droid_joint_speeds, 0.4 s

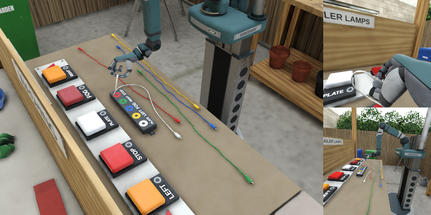R joints 7 56 127 -69 45, 593 -34 140, 61 35 -71, 70 -66 28, 0, tips 18 36 105, 18 57 108, 6 45 63. Torso joints 779. Base. Camera 1110 1033 1005, -43 -60 -67, -81 59 0

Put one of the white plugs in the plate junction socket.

[-0.45, 0.24, -0.28, -0.19, 0.62, 1.00, -0.001, -0.002, 0.002, 0.000, 0.000, 0.000, 0.000, 0.000, 0.000, 0.000, 0.000, 0.000, 0.000]
